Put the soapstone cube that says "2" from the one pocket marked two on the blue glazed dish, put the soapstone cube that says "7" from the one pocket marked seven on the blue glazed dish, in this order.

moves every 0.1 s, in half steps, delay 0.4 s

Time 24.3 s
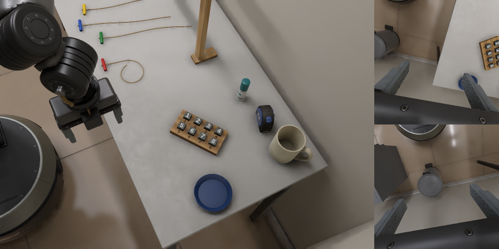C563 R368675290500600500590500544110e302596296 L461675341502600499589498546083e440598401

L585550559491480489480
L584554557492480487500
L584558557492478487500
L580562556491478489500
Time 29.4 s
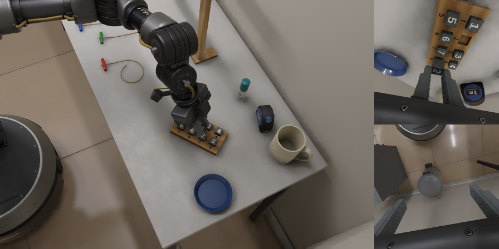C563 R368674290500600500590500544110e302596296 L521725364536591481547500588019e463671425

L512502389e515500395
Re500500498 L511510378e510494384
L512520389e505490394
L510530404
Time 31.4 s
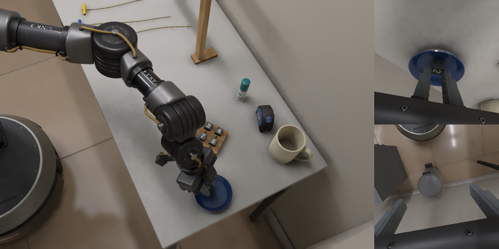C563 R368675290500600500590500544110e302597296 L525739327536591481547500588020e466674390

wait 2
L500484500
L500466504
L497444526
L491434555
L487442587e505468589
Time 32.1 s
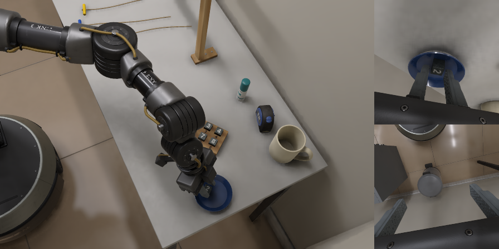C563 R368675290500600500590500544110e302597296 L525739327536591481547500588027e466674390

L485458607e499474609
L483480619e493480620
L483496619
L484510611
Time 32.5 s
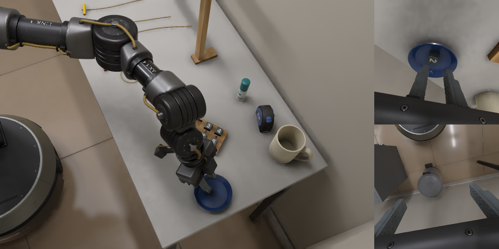C563 R368675290500600500590500544110e302597296 L525730332536591481547500588027e467670395

L487518593
L490524563
L494526534
L497518512
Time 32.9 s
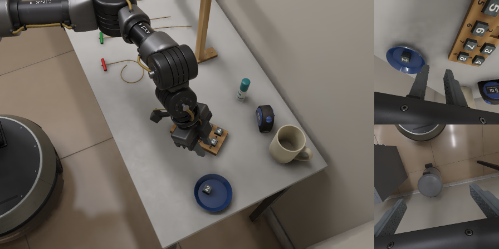C563 R368675290500600500590500544110e302597296 L521725353536591481547500588027e465666417

hold
hold
hold
hold
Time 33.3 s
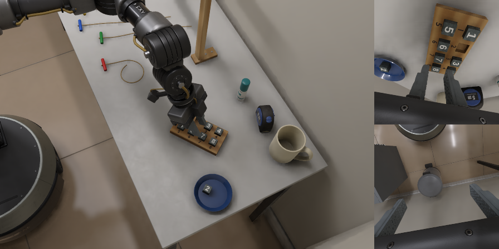C563 R368674290500600500590500544110e302597296 L519729367536591481547500588027e462665430

L506512497
L513524494
L515534492
L515534492
L511530493
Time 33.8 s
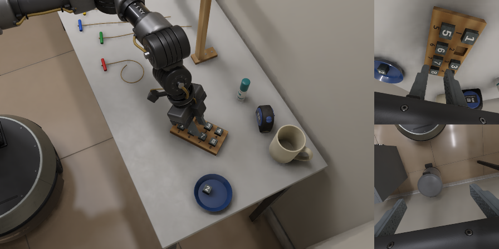C563 R368675290500600500590500544110e302597296 L519730367536591481547500588027e462665431

L508524497
L504512497
hold
L500500500
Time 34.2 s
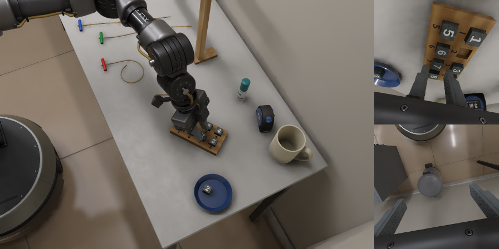C563 R368675290500600500590500544110e302597296 L522736366536591481547500588027e462667428

L500500500500500500473
hold
hold
hold
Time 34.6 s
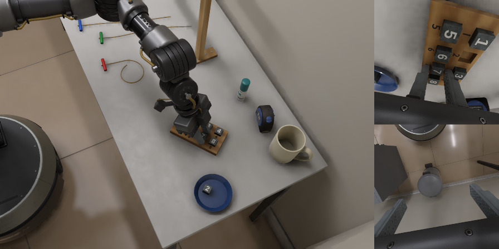C563 R368675290500600500590500544110e302597296 L523739365536591481547500588027e463668427

hold
hold
L498492500
L500484500
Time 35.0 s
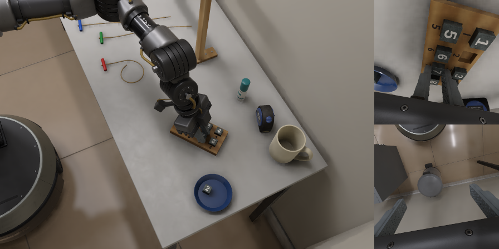C563 R368675290500600500590500544110e302597296 L523739365536591481547500588019e463668427

L500472500
L500462498
L502448482
L507442461
L512448431
L519464410
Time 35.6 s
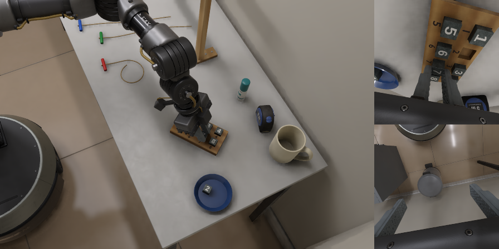C563 R368675290500600500590500544110e302597296 L523737365536591481547500588019e463667427

L521480394
L521492392
L521504394e502494383
L520514400e496494387
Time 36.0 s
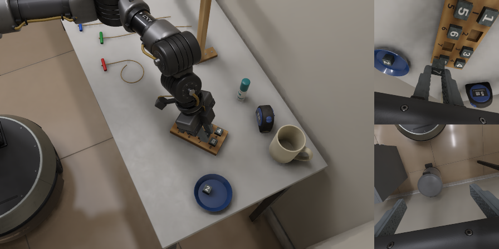C563 R368674290500600500590500544110e302597296 L524726359535591480547501588019e465667420

L517526413e490500400
L514534431
L509534459
L504528480
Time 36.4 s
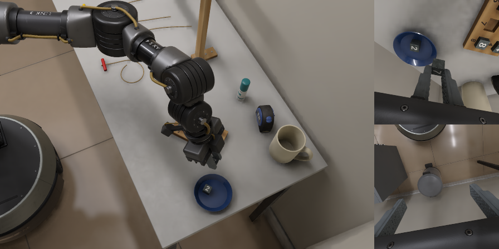C563 R368675290500600500590500544110e302596296 L529724338535592481547500588019e467666397

L502516496
hold
L500502500
hold
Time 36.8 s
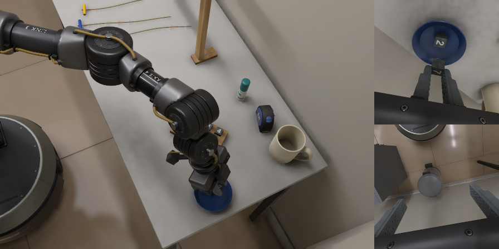C563 R368675290500600500590500544110e302597296 L532730324535592481547500588019e465667380

hold
hold
L500506500
L500516500
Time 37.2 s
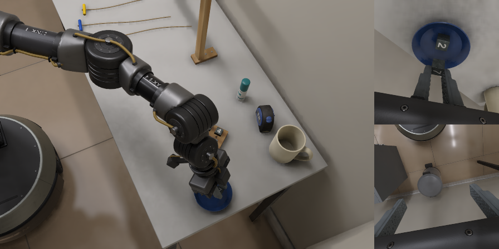C563 R368675290500600500590500544110e302597296 L532732323536591481547500588019e465668379

L500526498
L500530498
L500526500
L500520500500500500510
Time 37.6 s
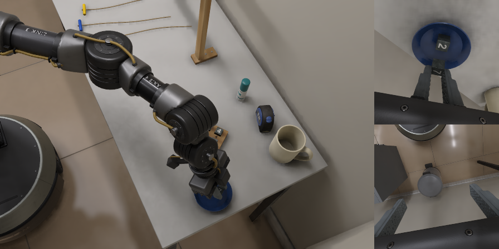C563 R368675290500600500590500544110e302597296 L532733323536591481547500588019e465668379

L500510500500500500508
hold
hold
hold
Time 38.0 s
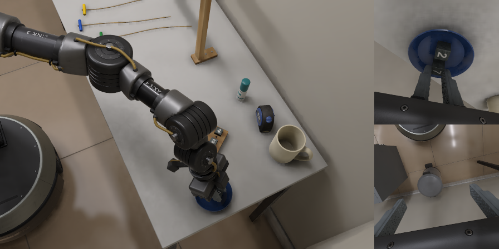C563 R368675290500600500590500544110e302597296 L533738323536591481547500588019e465671378

hold
L500488500
L498472500500500500520
L496446501
L491428505500500498539
L485424508
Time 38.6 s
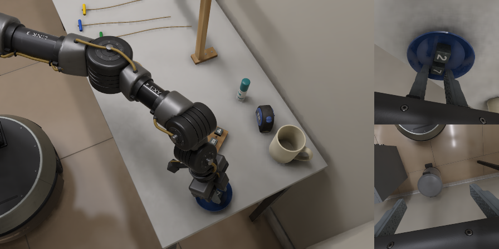C563 R368675290500600500590500544110e302597296 L533739323536591481547500588027e465672378

L480430512500500500500
L481450510
L485468506
L492486503
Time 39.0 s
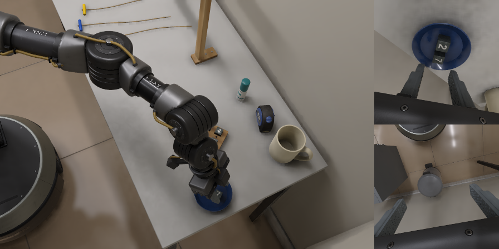C563 R368675290500600500590500544110e302597296 L532731323536591481547500588050e465668380

L496494501
hold
hold
hold
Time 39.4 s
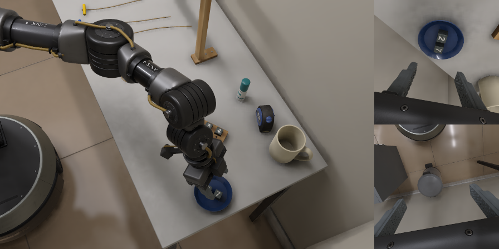C563 R368675290500600500590500544110e302597296 L529720325536591481547500588066e466664384

hold
hold
hold
hold
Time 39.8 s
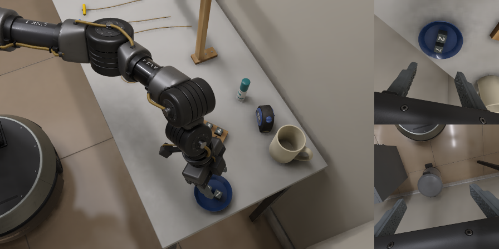C563 R368675290500600500590500544110e302597296 L528719325536591481547500588066e466664384

hold
hold
hold
hold
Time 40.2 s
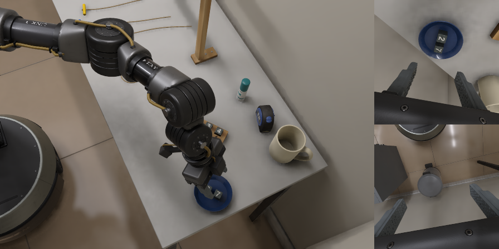C563 R368675290500600500590500544110e302597296 L528720325536591481547500588066e466664384

done
